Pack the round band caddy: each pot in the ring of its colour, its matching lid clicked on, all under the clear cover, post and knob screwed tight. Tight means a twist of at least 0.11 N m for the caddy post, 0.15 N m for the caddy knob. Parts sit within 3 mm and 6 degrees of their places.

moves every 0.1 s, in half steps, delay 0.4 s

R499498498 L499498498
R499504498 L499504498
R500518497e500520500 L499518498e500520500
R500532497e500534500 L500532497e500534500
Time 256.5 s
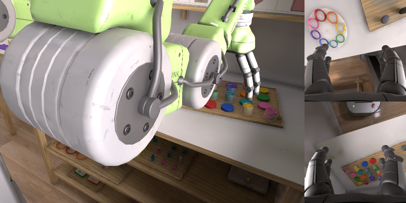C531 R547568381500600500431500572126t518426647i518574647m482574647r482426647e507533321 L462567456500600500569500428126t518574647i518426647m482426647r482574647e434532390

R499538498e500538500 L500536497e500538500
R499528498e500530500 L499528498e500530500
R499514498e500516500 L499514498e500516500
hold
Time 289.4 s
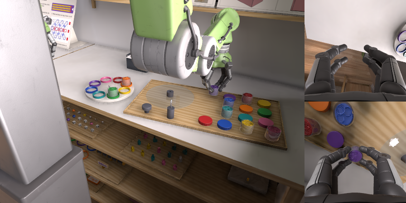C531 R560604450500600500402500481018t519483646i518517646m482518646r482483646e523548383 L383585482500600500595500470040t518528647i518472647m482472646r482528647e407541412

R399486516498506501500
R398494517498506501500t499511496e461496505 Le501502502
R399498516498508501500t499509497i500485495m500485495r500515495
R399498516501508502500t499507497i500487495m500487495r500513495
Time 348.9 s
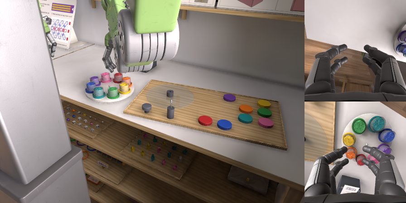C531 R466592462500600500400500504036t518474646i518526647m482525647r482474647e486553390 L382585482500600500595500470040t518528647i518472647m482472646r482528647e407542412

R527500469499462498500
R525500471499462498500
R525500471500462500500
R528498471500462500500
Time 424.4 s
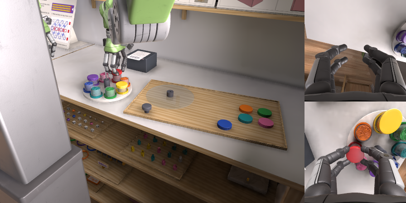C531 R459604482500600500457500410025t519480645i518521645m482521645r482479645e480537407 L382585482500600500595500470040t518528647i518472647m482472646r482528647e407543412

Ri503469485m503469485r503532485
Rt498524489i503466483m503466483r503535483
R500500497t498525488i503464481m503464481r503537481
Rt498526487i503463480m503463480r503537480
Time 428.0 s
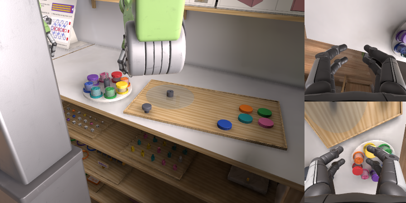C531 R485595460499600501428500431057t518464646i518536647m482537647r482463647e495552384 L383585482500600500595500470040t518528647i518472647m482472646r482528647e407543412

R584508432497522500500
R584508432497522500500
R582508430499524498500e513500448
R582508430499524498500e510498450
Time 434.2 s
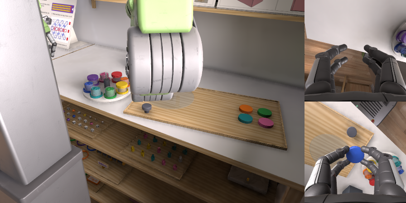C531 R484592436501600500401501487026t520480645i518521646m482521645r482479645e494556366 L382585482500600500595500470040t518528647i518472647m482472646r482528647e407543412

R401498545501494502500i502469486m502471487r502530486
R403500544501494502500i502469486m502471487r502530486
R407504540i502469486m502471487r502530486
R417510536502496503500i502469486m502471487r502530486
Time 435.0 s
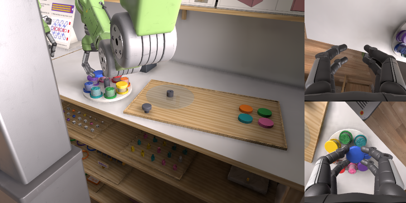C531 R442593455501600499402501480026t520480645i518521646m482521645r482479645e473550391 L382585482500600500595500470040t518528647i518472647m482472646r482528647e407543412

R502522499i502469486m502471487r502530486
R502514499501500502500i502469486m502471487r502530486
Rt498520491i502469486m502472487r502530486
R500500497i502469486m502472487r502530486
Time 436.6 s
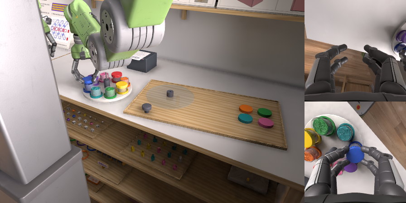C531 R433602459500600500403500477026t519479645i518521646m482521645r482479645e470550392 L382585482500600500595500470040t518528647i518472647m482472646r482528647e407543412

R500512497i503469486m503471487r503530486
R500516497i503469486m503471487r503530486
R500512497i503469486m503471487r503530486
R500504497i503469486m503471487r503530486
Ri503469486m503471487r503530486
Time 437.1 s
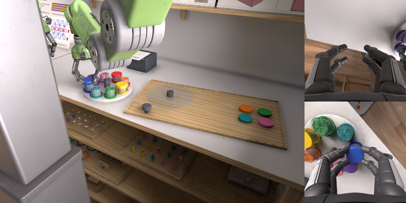C531 R433603459500600500403500477026t519479645i518521646m482521645r482479645e471550392 L382585482500600500595500470040t518528647i518472647m482472646r482528647e407543412

Ri503469486m503471487r503530486
Ri503469486m503471487r503530486
Rt498525488i503463481m503465482r503536481
R502500499t498526487i503462480m503464481r503537480
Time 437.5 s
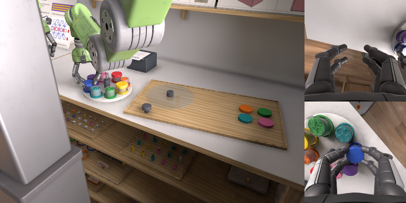C531 R433606459500600500403500477026t519479645i518521646m482521645r482479645e471551392 L382585482500600500595500470040t518528647i518472647m482472646r482528647e407543412

R502502499t498527487i503462479m503464481r503537480
R500504497i503462479m503464481r503537480
R502510496t498526487i503462479m503463481r503537480
R502516496i503462480m503463481r503537480
R502518496i503462480m503464481r503537480
Ri503462480m503463481r503537480
Ri503462479m503463481r503537480
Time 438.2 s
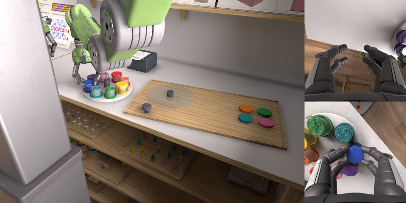C531 R433606460500600500403500477025t519480645i518521645m482521645r482480645e471551392 L382585482500600500595500470040t518528647i518472647m482472646r482528647e407542412

Ri503462479m503463481r503537480
Ri503462479m503464481r503537480
Rt499514495i502479493m502480493r502520493
R502508496t500501500i500500501m500499500r500501500
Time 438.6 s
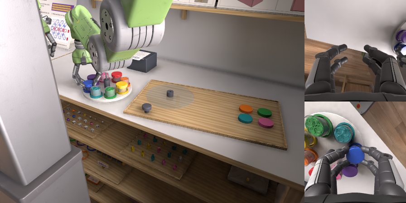C531 R433607460500600500403500477026t519479645i518521645m482521645r482479645e471551392 L382585482500600500595500470040t518528647i518472647m482472646r482528647e407543412

R502506496t500499500i500501500m500501500r500499500
R502504496t500499500i500501500m500501500r500499500
R502502496t500499500i500501500m500501500r500499500
R502500496t500498500i500501500m500501500r500499500
R502498496t499490500i500509500m500509500r500491500
R502496496t499485501i500515500m500515501r500485501
R500490497t499490501m500512501
R500484497i500506501m500506501r500494501
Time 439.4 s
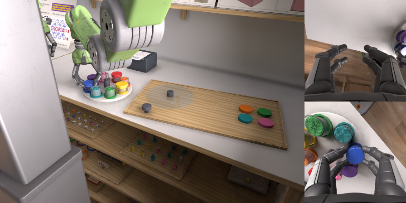C531 R433607460500600500403500477031t519477645i518524646m482524646r482477645e471551392 L382585482500600500595500470040t518528647i518472647m482472646r482528647e407543412

R500472497500504500500m500501500
R500458497500514500500
R512446496500524500500i500499500
R531442491500530500500
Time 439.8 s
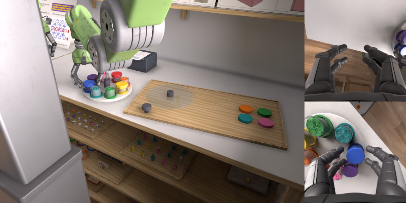C531 R433606459500600500403500477057t518464646i518537646m482537647r482464646e471551392 L382585482500600500595500470040t518528647i518472647m482472646r482528647e407542412

R558452484500534500500
R583470477499534498500
R599488472497534500500
R604500471497534500500
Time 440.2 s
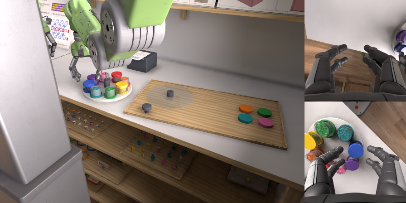C531 R435596459500600500401500490057t518464646i518537647m482537647r482464647e472550392 L382585482500600500595500470040t518528647i518472647m482472646r482528647e407542412

R605504473499534498500
R605506473499534498500
R604506471499534498500
R604506471499534498500
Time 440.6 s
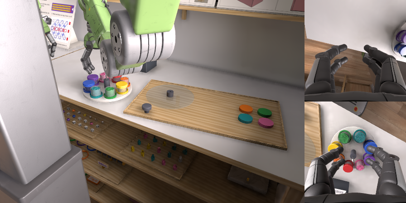C531 R453591454499600501401499516057t518464647i518537647m482537647r482464647e482555386 L383585482500600500595500470040t518528647i518472647m482472646r482528647e407542412

R605506473498536497500
R605508473498536497500
R605508473499534498500
R605506473499534498500
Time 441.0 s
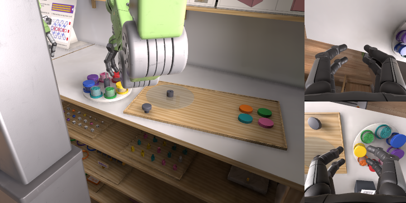C531 R476592449499600501409499541057t518464647i518537647m482537647r482464647e493558377 L382585482500600500596500470040t518528647i518472647m482472646r482528647e407542412

R604506471499534498500
R604506471499534498500
R604506471499534498500
R602506473499534498500
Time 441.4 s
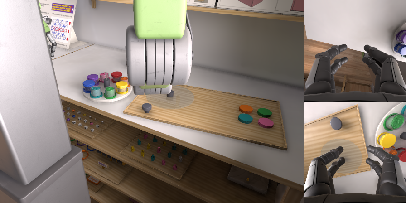C531 R499593443499600500423499563057t518464647i518537647m482537647r482464647e500559371 L382585482500600500595500470040t518528647i518472647m482472646r482528647e407542412

R602506473499534498500
R603504474500534497500
R602504473502534499500
R604504471500534500500
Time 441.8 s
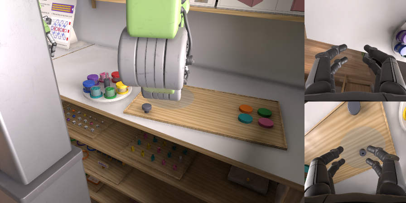C531 R522594438499600500442500581057t518464647i518537647m482537647r482464647e507560367 L382585482500600500596500470040t518528647i518472647m482472646r482528647e407543412

R602504473499534498500
R602504473500534497500
R602504473500534497500
R602504473499534498500
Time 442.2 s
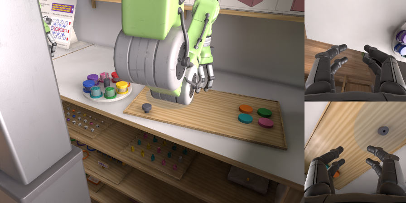C531 R544596432499600500465499594057t518464647i518537647m482537647r482464647e514561368 L382585482500600500595500470040t518528647i518472647m482472646r482528647e407543412

R602506473499534498500
R602506473500534497500
R598510474500534497500
R590514477502534499500
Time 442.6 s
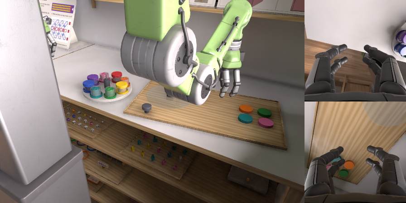C531 R567597426499600500491500600057t518464647i518537647m482537647r482464647e524560370 L383585482500600500595500470040t518528647i518472647m482472646r482528647e407543412

R577520482502530499500
R556526485500526497500
R534532489500518497500
R512532496
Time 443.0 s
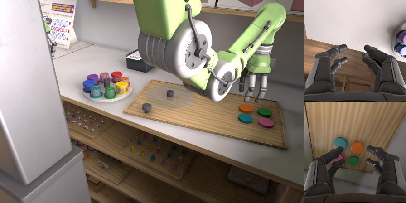C531 R589599421499600500517501599057t518464647i518537647m482537647r482464647e536558372 L383585482500600500595500470040t518528647i518472647m482472646r482528647e407543412

R500526500
R497516500
R497508500
hold
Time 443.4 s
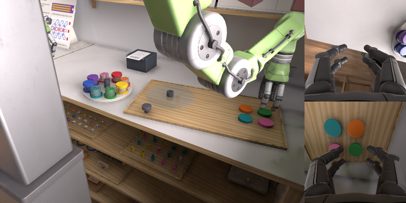C531 R601606418499600500533501594057t518464647i518537647m482537647r482464647e541557372 L383585482500600500595500470040t518528647i518472647m482472646r482528647e407543412

hold
hold
hold
hold
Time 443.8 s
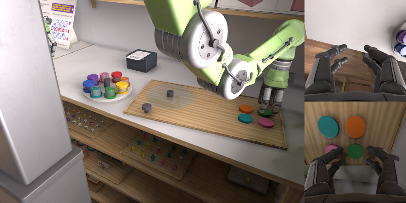C531 R600609418500600500533500594057t518464647i518537647m482537647r482464647e540558371 L383585482500600500595500470040t518528647i518472647m482472646r482528647e407543412

R497498500
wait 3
R499516498t500506500i500494500m500494500r500506500
R499530498t500511500i500489500m500489500r500511500
R499524498t500512500i500488500m500488500r500512500
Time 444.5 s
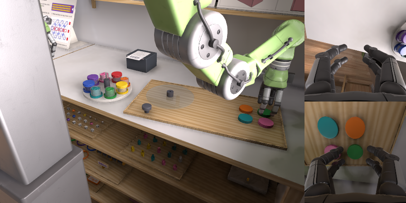C531 R600609418500600500533500594057t518464647i518537647m482537647r482464647e540558372 L383585482500600500595500470040t518528647i518472647m482472646r482528647e407543412

Rt500510500i500488500m500489500r500511500
Rt500508498i500488497m500489497r500511497
Rt500517493i500475490m500475490r500526490
Rt500526487i500464481m500462480r500538480
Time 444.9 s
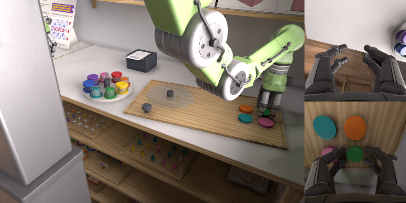C531 R600614418500600500533500594038t518474647i518528647m482528647r482472647e540559371 L383585482500600500595500470040t518528647i518472647m482472646r482528647e407543412

Rt500525489i500466483m500464482r500536482
Rt499523490
Rm500465483r500536482
Rt499521491i500468485m500466484r500535483
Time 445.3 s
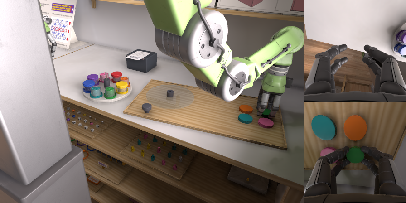C531 R600614418500600500533500594024t519480645i518520645m482522645r482478646e540559371 L383585482500600500595500470040t518528647i518472647m482472646r482528647e407543412

R499490498i500469485r500534483
R499480498m500467485r500534484
R496466498500496500500t498520491i500470486r500533484
R490452500500490500500m500468485
R475438504500488500500m500468486
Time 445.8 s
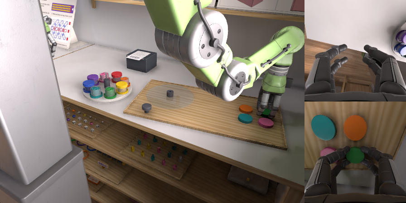C531 R600614418500600500533500594023t520481645i518520645m482522645r482478646e540559371 L383585482500600500595500470040t518528647i518472647m482472646r482528647e407543412

R459430506500488500500
R437436510498486501500
R416450516498486501500
R403468518498488501500
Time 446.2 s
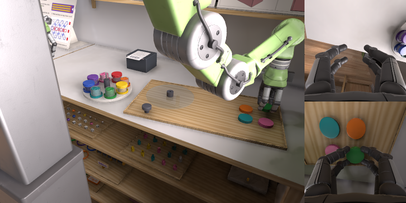C531 R599605419500600500528500596023t519481645i518520645m482522645r482478646e539558372 L383585482500600500595500470040t518528647i518472647m482472646r482528647e407543412

R397482520500488503500t499519492i501471487m501468486r501532485
R397494520500486503500
R396500519498486501500
R396500519498488501500i501471487m501468485r501533484
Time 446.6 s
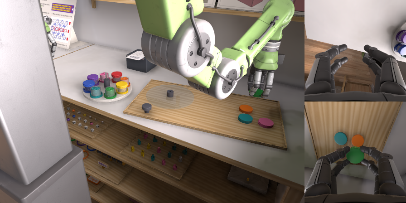C531 R584593422501600501519499598023t519481645i518520645m482522645r482478646e530558371 L383585482500600500595500470040t518528647i518472647m482472646r482528647e407543412

R396500519500488503500
R396500519500488503500i501471487m501469486r501532485
R396500519500488503500
R396502519500486503500t498519492i501471487m501469486r501532485
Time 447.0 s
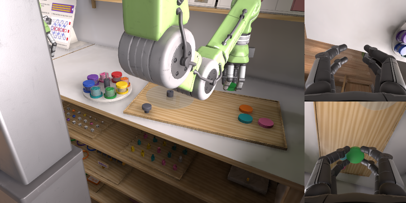C531 R561591426501600500509500600023t520481645i518520645m482522645r482478646e518557367 L383585482500600500595500470040t518528647i518472647m482472646r482528647e407543412

R396502519500486503500i501472487m501468485r501532484
R398500517501488502500i501472488m501469486r501532485
R399500519501488502500i501472488m501469486r501532485
R398500517500488503500i501472488m501469486r501532485
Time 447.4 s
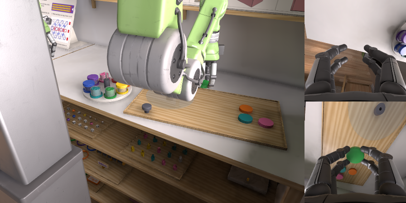C531 R538591431501600500500500600023t520481645i518520645m482522645r482478646e509557365 L382585482500600500595500470040t518528647i518472647m482472646r482528647e407543412

R398498517500486503500i502472487m501469486r501532485
R398498517501486502500i502472487m502469486r502532485
R399500519501488502500i502472488m502469486r502532485
R399498519501488502500i502472488m502469486r502532485
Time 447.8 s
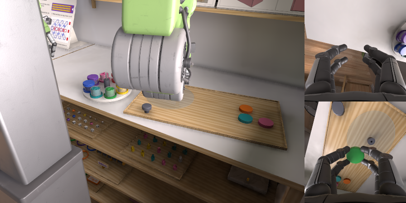C531 R516591436501600500490500599024t519481645i518520645m482522645r482478646e503557365 L382585482500600500595500470040t518528647i518472647m482472646r482528647e407543412

R399498519500486503500i502472488m502469486r502532485
R399500519500486503500i502472488m502469486r502532485
R400502518501488502500i502472488m502469486r502532485
R404506515501488502500i502472488m502469486r502531485
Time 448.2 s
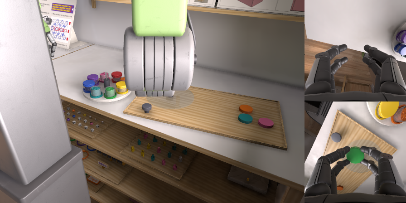C531 R493591440501600500480500598024t519481645i518520645m482522645r482478646e497557369 L382585482500600500595500470040t518528647i518472647m482472646r482528647e407543412

R411512515501488502500t498518492i502472488m502469486r502531485
R431520512501488502500i502472488m502469486r502531485
R453528508501488502500i502472488m502469486r502531485
R477530503502492503500t499519492i502472488m502469486r502532485
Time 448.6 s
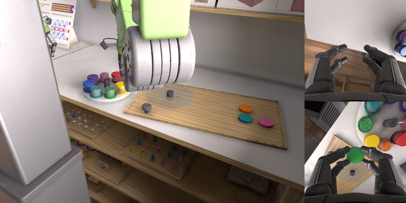C531 R471592445501600499471501596024t519481645i518520645m482522645r482478646e489557376 L382585482500600500595500470040t518528647i518472647m482472646r482528647e407543412

R494528499i502472488m502469486r502532485
R502522499i502472487m502469486r502532484
R503512498i502472487m502469486r502532485
R503504498i502472488m502469486r502532485
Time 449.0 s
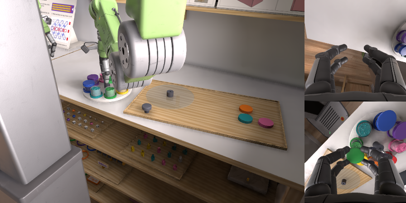C531 R456597447501600499462501593024t519481645i518520645m482522645r482478646e484559380 L382585482500600500595500470040t518528647i518472647m482472646r482528647e407543412

Ri502472488m502469486r502531485e504464495
Ri502472488m502469487r502531485e502464496
Ri502473488m502470487r502531485e502464496
Rt498518492i502473488m502470486r502531485e502464496
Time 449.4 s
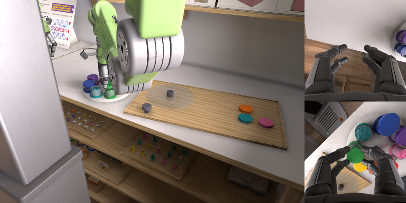C531 R456601447500600500462500592024t519481645i518520645m482522645r482478646e484561379 L383585482500600500595500470040t518528647i518472647m482472646r482528647e407543412

Rt498518493i502473488m502470486r502531485e502464496
Ri502473488m502470486r502531485
R502500496i503472488m502469486r502531485
Ri503473488m503469486r502531485
Ri503473488m503470486r503531485e501464494
Ri503474489m503470487r503530486e502462496
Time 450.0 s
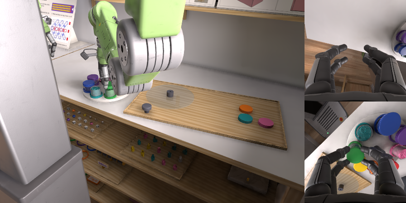C531 R457602448500600500462500592024t519481645i518520645m482522645r482478646e484561379 L382585482500600500595500470040t518528647i518472647m482472646r482528647e407543412

Rt498517493i503474489m503471487r503530486e502462496
Ri503474489m503471487r503530486
Ri503474489m503471487r503530486
R500502497i503475489m503471487r503530486
R499508498i503475489m503471487r503529486
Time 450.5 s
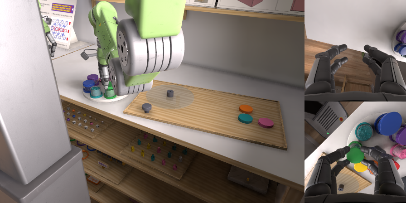C531 R457602447500600500462500592024t519481645i518520645m482522645r482478646e484561378 L382585482500600500595500470040t518528647i518472647m482472646r482528647e407543412

R499514498i503475489m503471487r503529486
R500516497i503475489m503471487r503530486
R500512497i503474489m503471487r503530486
R500506497i503474489m503471487r503530486
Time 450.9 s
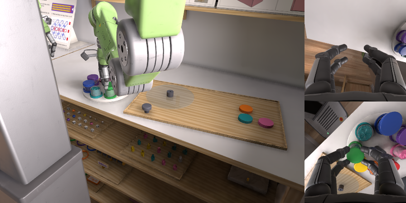C531 R457603447500600500462500592024t519480645i518520645m482522645r482478646e484561378 L382585482500600500595500470040t518528647i518472647m482472646r482528647e407543412

R500500497i503474489m503471487r503530486
Ri503474489m503471487r503530486
Ri503474489m503471487r503530486
R500500497t499523489i503467483m503463481r503537480
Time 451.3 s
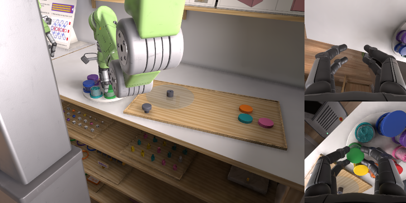C531 R456606447500600500462500592024t519480645i518520645m482522645r482478645e484562378 L382585482500600500595500470040t518528647i518472647m482472646r482528647e407543412

R500502497t499525488i503465482m503461479r503539478
R500504497i503464481m503461479r503539478
R500506497i503464481m503461478r503539478
R500510497i503464481m503461479r503539478
R500516497i503464481m503461479r503539478
